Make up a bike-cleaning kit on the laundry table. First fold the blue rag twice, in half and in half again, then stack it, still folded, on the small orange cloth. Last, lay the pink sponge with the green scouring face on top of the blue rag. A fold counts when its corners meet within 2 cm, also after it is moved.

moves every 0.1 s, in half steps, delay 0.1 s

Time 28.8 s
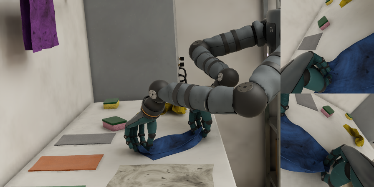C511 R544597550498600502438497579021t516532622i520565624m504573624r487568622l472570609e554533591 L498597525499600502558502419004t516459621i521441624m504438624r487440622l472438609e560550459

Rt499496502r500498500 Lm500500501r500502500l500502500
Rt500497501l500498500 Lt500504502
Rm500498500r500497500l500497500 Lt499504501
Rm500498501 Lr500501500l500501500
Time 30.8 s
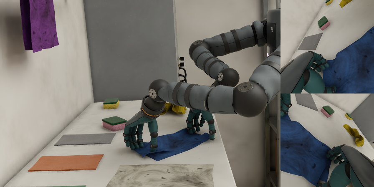C511 R544597549498600502438497579063t515510625i521586625m504589625r487586622l474585610e554533591 L498597525499600502558502419051t515487624i521421625m504420625r487420622l472418609e560550459

Rt501524497i500489500m500494500r500501500l500500499 Lt500512500i501487500m500497500r500496500l500496500
Rt500495501i500503500m500503500r500505500l499505499 Li501486500
Rt499471503i500514500m500510501r500508500l499508498 Lt500511500i501490500
Rt499469502i500516500m500510501l499509498 Lt500498501i500503501m500501500r500502500l500502500
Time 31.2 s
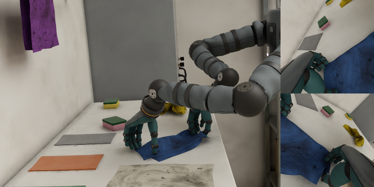C511 R544597550498600502438497579047t516522624i521582626m504587625r487590622l473586610e554533591 L498597525499600502558502419069t514497624i522408625m504417625r487416622l472414609e560550459

Rt499477500i500515499m500508500l499508497 Lt501478499i499514500m500505499r500505500l500505500
Rt499483499i500506500m500505500l499506498 Lt503461495i499523499m500510499
Rt499489499i500501500m499504500 Lt504451488i499525497m500512498
Rt500495499i500499500m499504500r500502500l499505498 Li499520496m500512498r500505500l500504500
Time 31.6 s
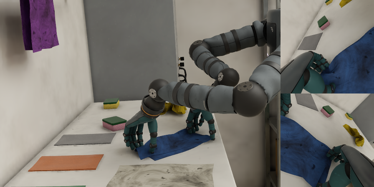C511 R544597550498600502438497579083t515497624i521595625m504594625r487593622l472593608e554533591 L498597525499600501558502419022t517464620i521429624m504426624r487421622l472419609e560550459

R503500503t501500500i500501500m499505500r500503500l500504498 L502498504t501487495i500508498m500505499r500502500l500502500
R503494503t500502500i500503500m500506500r500504500 L503490503t499509505i500500501m500501501r500505500l500502500
R503480503t500501501i500504500m500506500l500504498e496480502 L503476503t498529508i501489502m500491502r500499500l500498500
R502462501i500502500m500501500e493458497 L502462501t498536508i501482502m500485502r500492500l501495500
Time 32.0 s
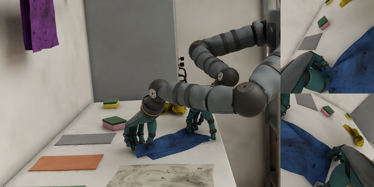C511 R544595550499600502438497579087t515497624i521597625m504600625r487597622l473594607e554531591 L498595525499600502558502419015t517461620i521433624m504430624r487425622l472422609e560549459

R503450500m500498500e491440498 L503452500t498532504i500480501m500483501r500487500l501491500
R503446500i500499500m500497500e493430492 L503446500t499519501
R502462501e497448495 L503460503i500494500
R503484503m500499500 L503482503l500499500
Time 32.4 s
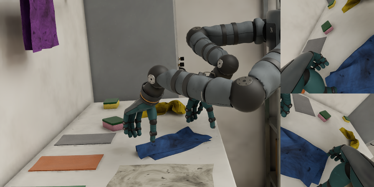C511 R544585549498600502438497579086t515497625i521597625m504598625r487597622l473596607e552519590 L498586525499600502558502419064t515493624i521413625m504413625r487412622l473413609e558546458

Ll500498500
hold
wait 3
L502500504
hold
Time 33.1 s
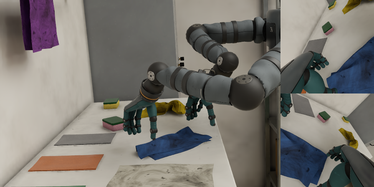C511 R544585550499600502438497579086t515497625i521597625m504598625r487597622l473596607e552518590 L498585525499600502558502419066t515494624i521413625m504413625r487412622l473411609e558545458

L503498503
hold
hold
R499500494500506500500t500502500i500496500m500496500r500497500l500496502 L502500491500514500500t500495500i500504500m500504500r500503500l500502500
R498500490499510502500t500508500i500490500m500490500r500492500l500490503e500492482 L501500480502528501500t500490500i500510500m500509500r500509500l500508500
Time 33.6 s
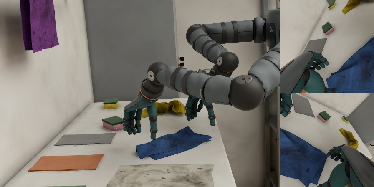C511 R544585549499600502439497579086t515497625i521597625m504598625r487597622l473596607e552519590 L498585525499600502557502418065t515494624i521413625m504413625r487412622l473411609e558545458

R496500489499512502500t500510499i500488500m500487500r500489500l500488502 L499498476502532501500t500487500i500512500m500512500r500511500l500510500
R496500489497512503500t500510499i500488500m500488500r500489500l499488501 L502498478500530500500t500496500i500502500m500501500r500507500l500506500
R498502490497512503500t500510499i500488500m500488500r500489500 L503498484500528500500t501483497i500508499m500504499r500506500l500505500
R498500493499510502500t500512500i500488500m500488500r500489500l499494499e501518493 L501500486500526500500t500499500i500504500m500504500
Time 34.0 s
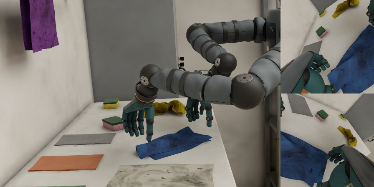C511 R543585546497600501446498584061t515507624i521583625m504584625r487585622l473580610e552518586 L497585520499600503536503407046t515483624i521422625m504421625r487422622l473420609e558544458

R498500493497508500500t500512500i500495500m500494500r500490500l500497499 L501502486499522502500t500498500m500505500l500503500
R499502494499508502500t500504500i500495500m500495500r500495500l500497500e501522496 L503502487499518502500t500502501m500500501
R501502496499506502500t500503500r500496500e501524498 L503500490500514500500t501483497i500508499m500502500
R500502497499504502500t500498500i500499500m501500500e501520498 L503500493502512501500t500500501i500499500m500501500l500501500
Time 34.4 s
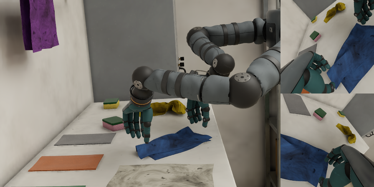C511 R542586545497600501452498588041t515518624i521574625m504575625r487575622l472576609e552523585 L497586516499600503521503402038t515479624i521427625m504425625r487425622l473423609e557544459

R498502499499504502500t501511499i500495499m500498500e501514498 L503500497500508500500i500499500
R503504500t500501500i500499500m500499500e501512498 L501502498500504500500
R503508503t500506500i500496500m500498500e502514501 L503508500500502500500t500505500
R502512501t500498500i500502500e502514501 L504512501i500499500
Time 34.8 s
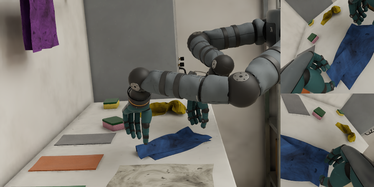C511 R542586544496600500454498589034t515523624i521571625m504573625r487573622l472575610e552526585 L497586515499600504516504401036t515478625i521427625m504426625r487425622l473424609e556544459

R502516501t500499500i500502500e502514501 L503516503
R503520503e503520500 L503520503
R503522503e504526501 L502522504
R503524503e504524501 L502524504
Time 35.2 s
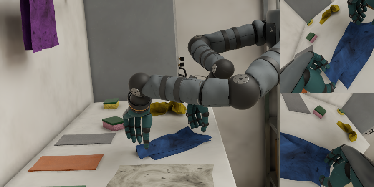C511 R542590544496600500454498589036t515522624i521573625m504572625r487573622l472575610e553531585 L497590516500600504515504401038t515480624i521427625m504426625r487425622l473424609e557546460

R503526503e504522501 L502524507
R502524501e504520501 L502522507
R502514501 L503514505
hold
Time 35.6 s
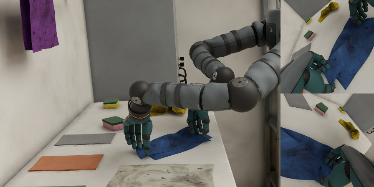C511 R541596544496600500454498589036t515521624i521573625m504572625r487573622l472575610e554535585 L497596517500600504515504401038t515480624i521427625m504426625r487425622l473424609e557548462

hold
hold
Rt500498500i500501500m500502500r500502500l500502500 Lt500501500i500499500m500499500r500499500l500498500
R503504503 L502504501497500500500
R504508501500502500500 L503508503496500499500m499499500l500499500
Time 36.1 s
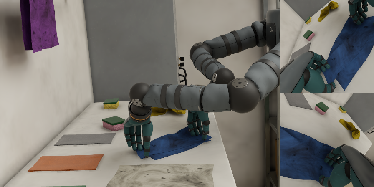C511 R542596544496600500454498589038t515520624i521574625m504574625r487574622l472576610e554535585 L497596516499600503515503401039t515480624i521426625m504426625r487425622l473423609e557548462

R503510503
hold
R503506503t500499501 L503504500m500499500
Li500499500
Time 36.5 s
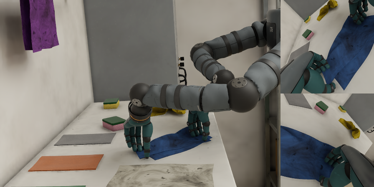C511 R542597544496600500454498589039t515520624i521574625m504574625r487575622l472577610e554535585 L497597517500600502515502401040t515481624i521426625m503426625r487425622l473423609e556548462

Rt500498501
Rm499501501 Li500499501m500499501
hold
R503508503500500500500
Rt500499501i500499500m500500501r500498500 L503504503t500499500i500501500m501501500r500502500
R503506503t500504500i500496500m500496500r500494500l500496500 L503504503497500500500t500495500i500506500m500505500r500506500l500504500
Rm500495500 L503504500m500505500
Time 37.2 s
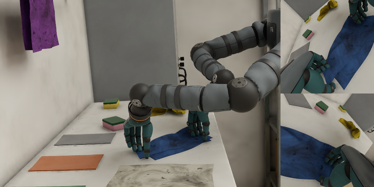C511 R542597544496600499454499589038t515521625i521573625m504574625r487574622l472577610e554535585 L497597517500600503516503401039t515480624i521426626m504426625r487425622l473423609e556548463

Rt500505500i500496500m500495500r500494500 L504504498i500506500m500505500r500506500
Rt500505500i500496500m500495500r500494500l501495500 L504504495t500496500i500507500m500505500r500506500l500504500
R503504503i500496500m500496500r500494500 L504504495t500496500i500507500m500505500r500506500l500504500
Rt500505500i500496500m500496500r500494499l500495500 L504504495i500507500m500505500r500506500l500504500
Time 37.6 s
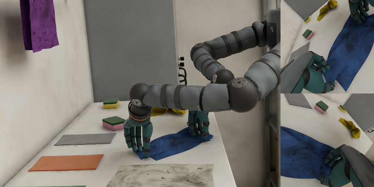C511 R542597544496600499454499589029t515524625i521568625m504568625r487566622l472571610e554535585 L497596516499600502515502401027t515475624i521433626m504432625r487433622l473428609e556548462

Rt500505500i500495500m500496500r500494499l500495500 Lt500496500i500507499m500505500r500506499l500505500
R503506503t500506499i500495500m500496500r500494500l500495500 L505506497t500496500i500507499m500505500r500506499l500505500
Rt500506499i500495500m500496500l500494500 Lt500496500i500507499m500505500r500506500l500505500
Rt500506499i500495500m500495500r500495500l500494500 L504504495t500496500i500505500m500505500r500505500l500506500
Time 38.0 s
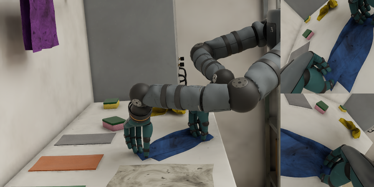C511 R542597544496600499454499589022t515527625i521563625m504564625r487560621l472566610e554535585 L497597516500600502515502401017t515471624i521439625m504438625r487440621l472433610e557548462

Rt500505500i500495500r500494500l500494500 L504504495t500496500i500505500m500504500r500505500l500506500
Rt500505500i500495500m500495500r500494500l500494500 L502504494t500496500i500505500m500504500r500506500l500506500
Rt500501500i500495500m500495500r500494500l500494500 L504506495t500495500i500506499m500504500r500505500l500506500
Ri500495500m500495500r500494500l500494500 Lt500495500i499507499m500504500r500505500l500506500
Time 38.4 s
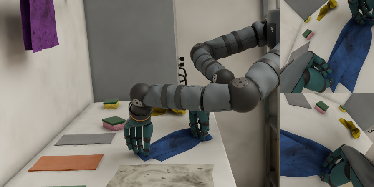C511 R542597544496600499454499589014t515529625i521557625m504560625r487552622l472558610e554535585 L497596515500600502515502401006t515466624i522444626m504445625r487447622l472441610e557548462

Ri500495500m500495500l500494499 Lt500495500i499507499m500504500r500505500l500506500
R503504503i500494500m500495500l501494499 Lt500495500m500504500l500506500
R503506503i500494499m500495500 Lt500495500i500506499m500504501l500506500
Rm500494500 Lt500495500m500504500
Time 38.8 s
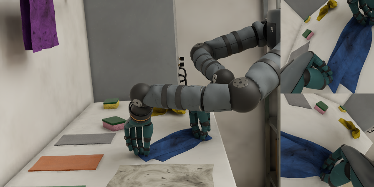C511 R542597544496600500454499589010t515528625i521551626m504556626r487547622l472550609e554535585 L497597515500600502515502401000t515460625i521448626m504450625r487453622l472448610e557548462

Rt500506499m500499500 Lt500494500
Rt502524493i499491496m501495497 L503504497t500493499
Rt504539484i498482491m501491495 Lt501487495i499508497m500503499
Rt505545476i497478488m501488494 Lt503472486i497517492m501508496
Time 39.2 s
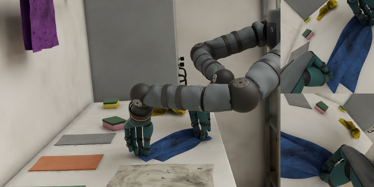C511 R542597544496600500454499589002t516533624i520546624m504553625r487547622l473549609e554535585 L497597515500600502515502401000t515458626i522449626m504453625r487453622l472452610e557548461

Lt506459474i496525487m501511493
Rt504542476i497478487m500488494 Lt506458473i495526486m501511493
Rt504543476m500488494 Lt506462475
hold
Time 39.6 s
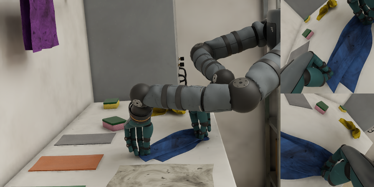C511 R542597544496600499454499589000t517535624i521546624m502551624r487547622l473549609e554535585 L497597515500600502515502401000t515452623i523451625m505454625r487453622l472452610e557548461

Rt504544476
Rt504543476 Li495525486
Rm503488494
hold
hold
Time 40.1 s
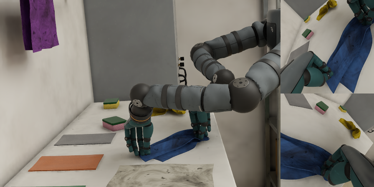C511 R542597544496600499454499589000t518536624i521547625m506551625r487547622l473549609e554535585 L498597515500600502515502401000t514452623i522451625m505454625r487453622l472452610e557548461

hold
hold
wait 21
R505494504 L501492498
R505482504 L501480498
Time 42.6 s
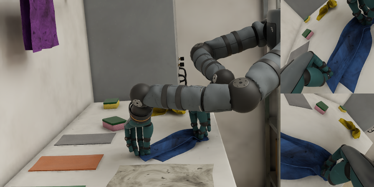C511 R542596544496600500454499589000t517537624i521547625m508550625r487547622l473549609e554535585 L497596515500600501515501401000t514452623i522451625m505454625r487453622l472452610e557547461

R503474503e494476501 L502472501
R504472501e494472498 L505468504
R504472501e494470501 L505468504
R503474503e496472499 L503472503
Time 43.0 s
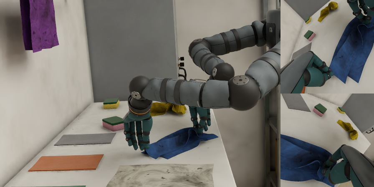C511 R542590544496600500454499589000t516539623i521546624m508550625r487547622l473549609e553530585 L497590515500600501515501401000t514452623i522451625m505454625r487453622l472452610e556545460

R502484501e498488499 L503484500t501505502i499501500m499497501r500498500l500499500
Re500498500 Lt500506501i500498500m499495501r500496500l500496500
Li500499500m498495501
L503500503t500498498i500503499m499498501
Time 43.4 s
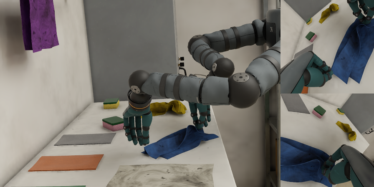C511 R542588544496600500454499589000t516539623i521546624m508550625r487547622l473549609e553528585 L497588514500600501515501401000t515455623i523447626m504451625r487450622l472449610e556544460

Lt500492496i499507498m499500500
L506500502500494500500t500499499i499503499m500499500
L513500497500480500500
L516500493499470502500
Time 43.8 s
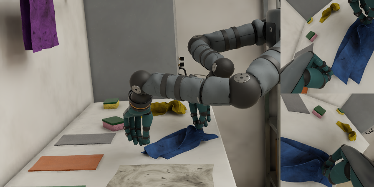C511 R542588544496600500454499589000t516539623i521546624m508550625r487547622l473549609e553528585 L498588514500600501522501403000t514455622i523448626m503450625r487449622l472448610e558545457

L519502492499468502500t500499500i500502500
L517502495500470500500
L515504497501472498500
L514504499500476500500
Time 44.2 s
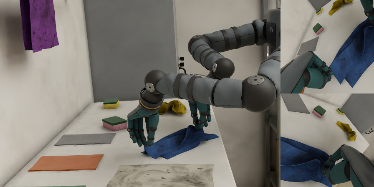C511 R542588544496600500454499589000t516539623i521546624m508550625r487547622l473549609e553528585 L501589513499600501544501410000t514455623i523449626m503450625r487449622l472448610e564545451

L513506497500480500500t500499499i500501500
L511506499500484500500
L511506499500486500500
L510506500
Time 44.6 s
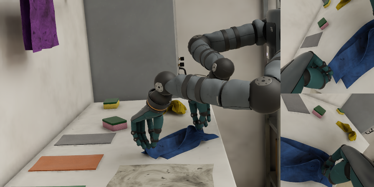C511 R542588544496600500454499589000t516539623i521546624m508550625r487547622l473549609e553528585 L503591512499600501556501417000t514455622i523448626m503450625r487449622l472448610e567546448

L507508501500496500500
L504512501
L506516502
L505518504m500500501
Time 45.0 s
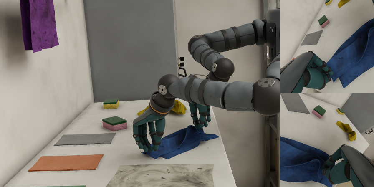C511 R542588544496600500454499589000t516539623i521546624m508550625r487547622l473549609e553528585 L504593512499600501557501418000t514455622i523448626m503450625r487449622l472448610e567546448

L503520505
L503518505
hold
Lt501494498i498508497m501506498r500504500l501503500
